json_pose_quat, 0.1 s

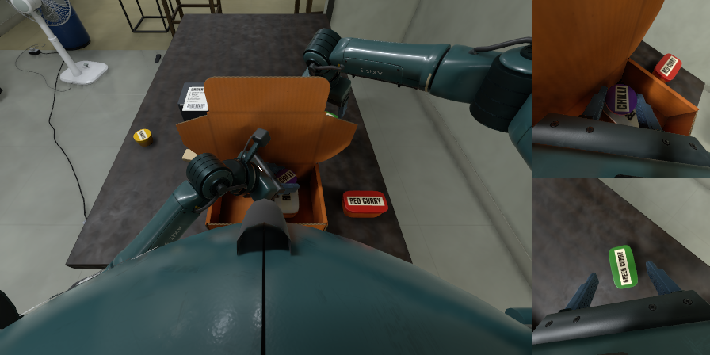R 635 -171 105, 35 -27 -90, -61 -79 0, 84. L 410 -49 78, 40 -67 -62, -86 -51 0, 49. Base. Head 0 55. Camera 101 -1 526, 57 0 -82, -1 -100 0
{"right": {"position": [0.635, -0.171, 0.105], "rotation": [0.073, 0.922, -0.313, 0.215], "gripper": 0.084}, "left": {"position": [0.410, -0.049, 0.078], "rotation": [0.214, 0.781, -0.448, 0.378], "gripper": 0.049}, "base": [0.000, 0.000, 0.000], "head": [-0.007, 0.961]}

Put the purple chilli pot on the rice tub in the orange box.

{"left": {"position": [0.412, -0.047, 0.063], "rotation": [0.215, 0.782, -0.447, 0.379], "gripper": 0.047}}
